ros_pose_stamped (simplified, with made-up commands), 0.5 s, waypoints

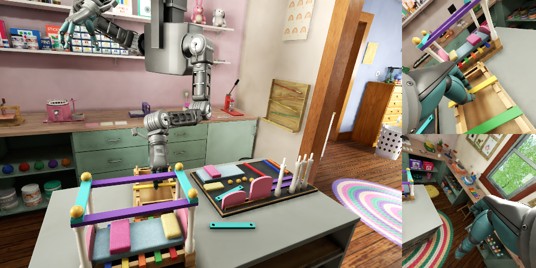R 544 49 517, 0 0 -100, 100 0 0, 96, tips 15 -12 123, 21 106 124, 4 106 125, -13 107 122. L 552 440 84, 0 -1 -100, -64 -77 1, 2, tips 15 -35 125, 16 -59 126, 7 -45 65, -10 -42 57. Base. Camera 1006 909 507, -79 -51 -34, -56 82 6
right_pose: {position: {x: 0.5436, y: 0.0490, z: 0.5169}, orientation: {x: -0.707, y: -0.707, z: 0.000, w: 0.000}}
right_gripper: {position: 0.0960}
right_thumb: {thumb_x: 0.0149, thumb_y: -0.0120, thumb_z: 0.1231}
right_index: {index_x: 0.0211, index_y: 0.1056, index_z: 0.1242}
right_middle: {middle_x: 0.0039, middle_y: 0.1063, middle_z: 0.1253}
right_ring: {ring_x: -0.0126, ring_y: 0.1067, ring_z: 0.1216}
left_pose: {position: {x: 0.5517, y: 0.4397, z: 0.0839}, orientation: {x: 0.941, y: -0.338, z: -0.001, w: 0.004}}
left_gripper: {position: 0.0024}
left_thumb: {thumb_x: 0.0150, thumb_y: -0.0346, thumb_z: 0.1247}
left_index: {index_x: 0.0156, index_y: -0.0589, index_z: 0.1261}
left_middle: {middle_x: 0.0066, middle_y: -0.0450, middle_z: 0.0650}
left_ring: {ring_x: -0.0097, ring_y: -0.0417, ring_z: 0.0573}
base: {forward: 0.0000, left: 0.0000, turn_left: 0.000}

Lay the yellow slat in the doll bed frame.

right_pose: {position: {x: 0.5437, y: 0.0490, z: 0.5168}, orientation: {x: -0.707, y: -0.707, z: 0.000, w: 0.000}}
left_pose: {position: {x: 0.5507, y: 0.4417, z: 0.0751}, orientation: {x: 0.946, y: -0.325, z: 0.000, w: 0.004}}
left_gripper: {position: 0.0002}
left_thumb: {thumb_x: 0.0159, thumb_y: -0.0440, thumb_z: 0.1217}
left_index: {index_x: 0.0167, index_y: -0.0499, index_z: 0.1231}
left_middle: {middle_x: 0.0066, middle_y: -0.0449, middle_z: 0.0648}
left_ring: {ring_x: -0.0097, ring_y: -0.0418, ring_z: 0.0572}
